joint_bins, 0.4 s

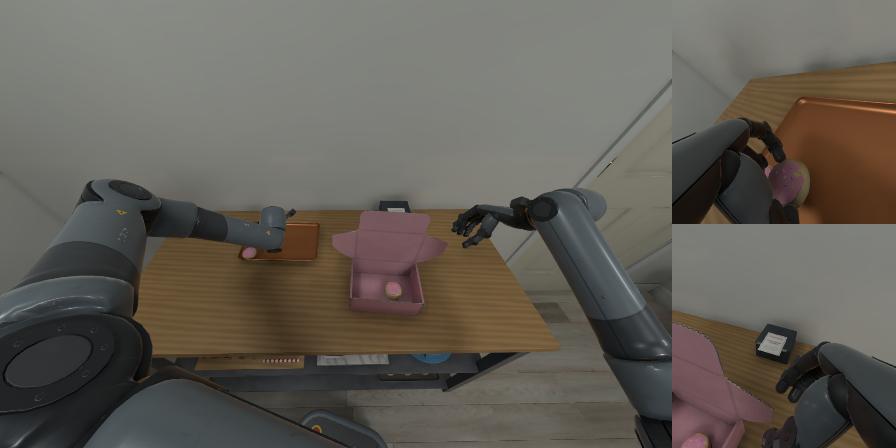R joints 31 42 -16 99 66 -77 27, 620 -182 244, -23 42 -88, 96 26 -13, 40, tips 17 19 124, 26 75 125, 6 75 124, -15 75 121. L joints 64 65 -106 87 51 -66 136, 570 450 36, -1 0 -100, -20 -98 0, 29, tips 17 -15 108, 27 -78 109, 6 -44 65, -13 -42 58. Torso joints 780. Base. Head 18 45. Camera 128 25 697, 67 21 -71, 30 -95 0

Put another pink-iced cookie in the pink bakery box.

128 128 128 129 128 128 128 107 128 128 128 128 128 128 128 128 128 128 128 128 134 142 129 149 121 125 122 38 128 128 128 128 128 128 128 127 127 128 127 127 128 128 128 128 128 128
